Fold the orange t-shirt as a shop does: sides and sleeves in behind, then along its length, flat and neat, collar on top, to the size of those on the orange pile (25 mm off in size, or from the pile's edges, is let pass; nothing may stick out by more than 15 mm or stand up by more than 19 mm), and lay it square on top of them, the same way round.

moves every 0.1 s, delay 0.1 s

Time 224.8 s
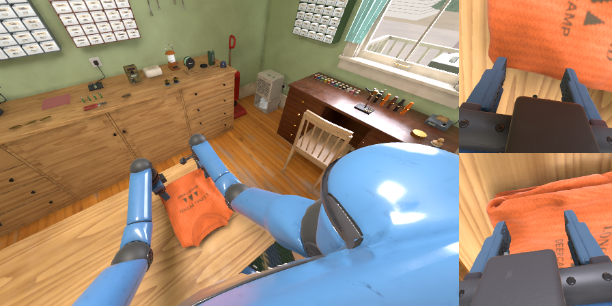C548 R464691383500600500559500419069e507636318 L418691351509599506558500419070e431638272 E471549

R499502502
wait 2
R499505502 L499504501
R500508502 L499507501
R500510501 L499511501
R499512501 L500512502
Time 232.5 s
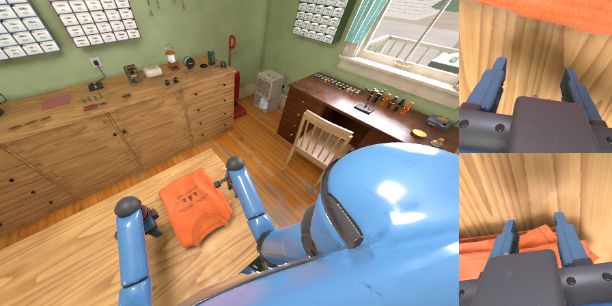C548 R505698355500600500559500419039e533656283 L418694311506600505558500419070e438656236 E471549

R499516498
R499517497500500500491
R499517497
R499516497
R499514498
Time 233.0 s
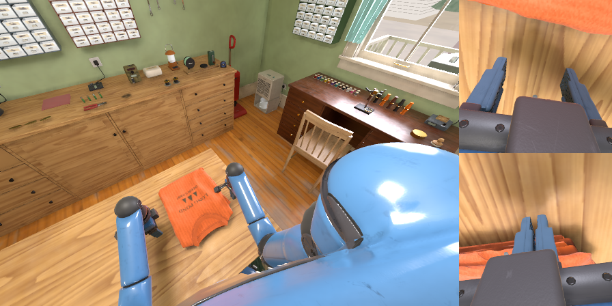C548 R505707353500600500559499419007e534657281 L418694311506600505558500419070e438656236 E471549

R499513498500500500493
R499511498
R499509499
R497505498
R495502497
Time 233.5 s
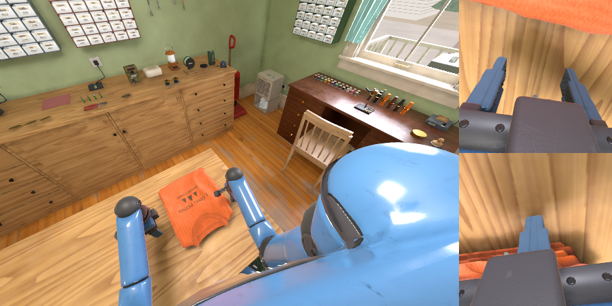C548 R505712351500600500559500419000e535657279 L418694311506600505558500419070e438656236 E471549

R494501497
R495500498
R495499498
R495499498
R495498498
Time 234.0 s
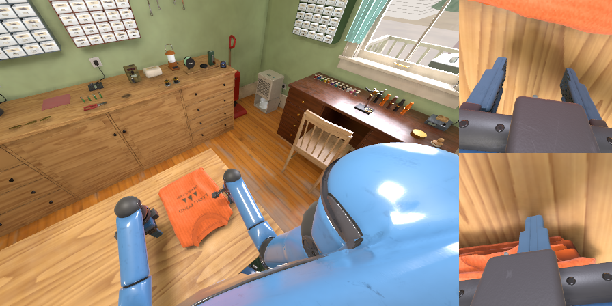C548 R502712349500600500559500419000e535657278 L418694311506600505558500419070e438656236 E471549

R496497499
R496496499
R496496499
R497496499
R497496499
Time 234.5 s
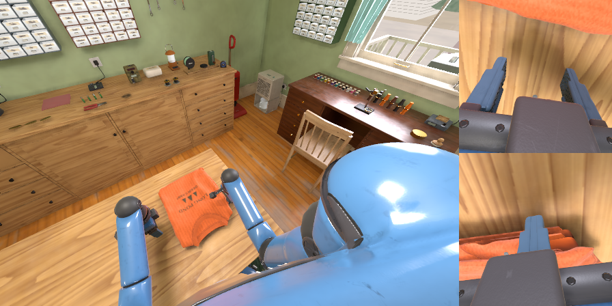C548 R500709348500600500559500419000e535657278 L418694311506600505558500419070e438656236 E471549

R496497499
R496498499
R495498498
R495499497
R494500497
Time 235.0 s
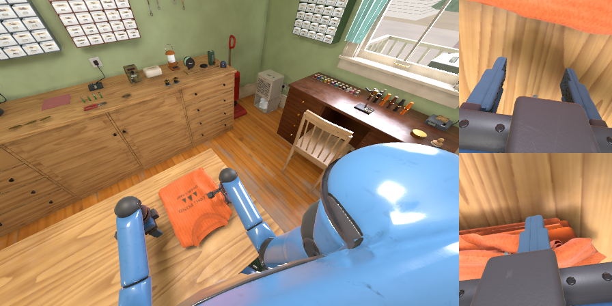C548 R498706346500600500559500419000e534657278 L418694311506600505558500419070e438656236 E471549

R494501498
R494502498
R494502497
R494502497
R495502498
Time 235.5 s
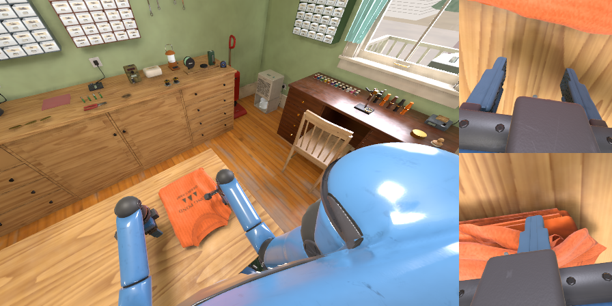C548 R495706344500600500559500419000e534657277 L418694311506600505558500419070e438656236 E471549

R497502499
hold
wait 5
R500501500
hold
hold
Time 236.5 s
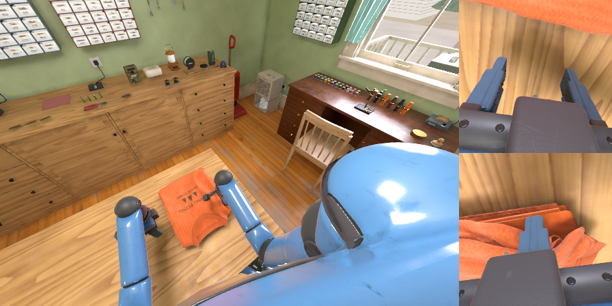C548 R494706343500600500559500419000e534657277 L418694311506600505558500419070e438656236 E471549

hold
R502502503
R504502505
R506501506
R508501507
R509501508
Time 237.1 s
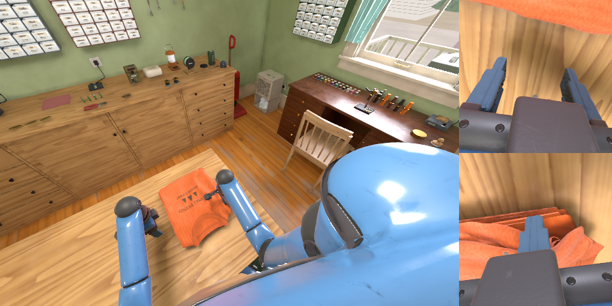C548 R495706344500600500559500419000e534657277 L418694311506600505558500419070e438656236 E471549

R510500508500500500514
R510498508500500500507
R509496509500500500510
R508495510
R507494509500500500516
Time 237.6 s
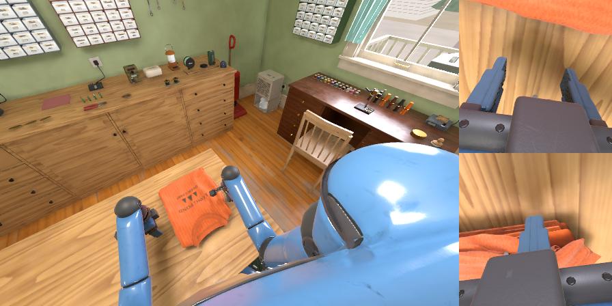C548 R501704348500600500559500419000e534657279 L418694311506600505558500419070e438656236 E471549

R506493509
R504493508500500500504
R503494507
R502496505
R501499503
